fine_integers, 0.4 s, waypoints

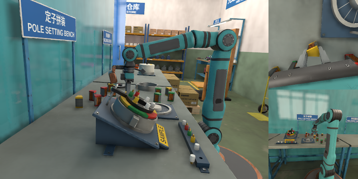R 541 251 53, 0 0 -100, -53 85 0, 37. Base. Camera 139 1194 321, 35 -91 -23, -93 -37 6
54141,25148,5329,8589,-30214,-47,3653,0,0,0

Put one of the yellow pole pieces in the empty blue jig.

52954,25394,7682,9497,-29915,-31,2528,14,-1,0
